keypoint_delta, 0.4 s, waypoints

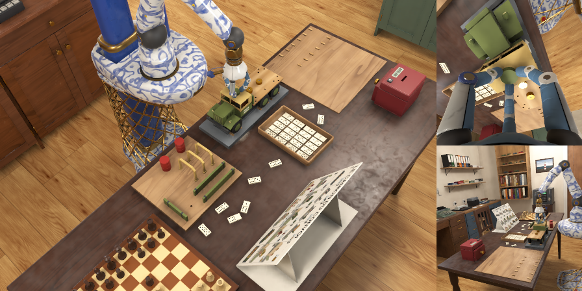R -13 1234 1172, 0 100 0, 23 0 97, 27, tips 0 -22 146, 19 10 146, -18 11 146. Base. Camera 1398, -5 80 60, 100 6 0

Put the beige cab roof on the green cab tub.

R500508501504500512498500484t500499500i500500501m500500501 B500500500
